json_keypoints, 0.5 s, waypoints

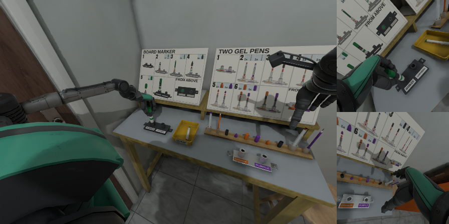R 596 33 227, 0 0 -100, 100 0 0, 96, tips 15 -12 123, 21 106 124, 4 106 125, -13 107 122, -28 104 102. L 418 562 101, 0 1 -100, -100 -4 0, 12, tips 16 -34 124, 24 -61 125, 6 -60 126, -10 -40 58, -21 -40 53. Base. Camera 128 65 493, 53 62 -58, 71 -70 -10
{"right": {"points": [595.6, 32.6, 347.2, 537.5, 32.6, 227.2, 653.5, 32.6, 227.1], "thumb": [14.9, -12.0, 123.1], "index": [21.1, 105.6, 124.2], "middle": [3.9, 106.3, 125.3], "ring": [-12.6, 106.7, 121.6], "little": [-28.2, 104.3, 102.2]}, "left": {"points": [418.4, 561.3, 221.2, 402.2, 561.3, 101.2, 433.9, 562.6, 101.1], "thumb": [16.2, -34.0, 124.2], "index": [24.2, -61.4, 124.9], "middle": [6.0, -59.9, 125.6], "ring": [-9.5, -39.7, 58.4], "little": [-21.0, -39.8, 52.6]}, "base": [0.0, 0.0, 0.000]}

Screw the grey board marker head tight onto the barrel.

{"right": {"points": [595.5, 32.5, 347.3, 537.5, 32.4, 227.3, 653.5, 32.5, 227.3]}, "left": {"points": [418.7, 563.0, 220.5, 412.7, 571.1, 100.6, 425.3, 555.6, 100.5], "thumb": [16.8, -54.0, 116.4], "index": [22.1, -50.7, 121.3], "middle": [5.4, -48.2, 119.7], "ring": [-10.5, -41.4, 56.2], "little": [-21.1, -40.8, 51.8]}, "base": [-0.7, -0.1, 0.000]}
